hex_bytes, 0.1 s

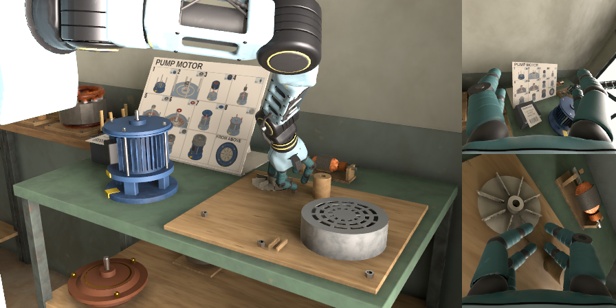R 144 430 1100, 24 81 53, 87 -43 26, 16, tips 19 -16 131, 19 16 131, -19 16 131, -19 -12 130. L -515 68 1335, 93 7 35, 36 -31 -88, 112, tips 19 66 131, 19 -66 131, -19 -66 131, -19 66 131. Base. Camera 472, 0 32 95, 100 1 0

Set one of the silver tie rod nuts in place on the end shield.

80C7D17E9800800800DB8800800800800800800800800800800800800800800800800800800000800800800800800800800800800800800800800800800
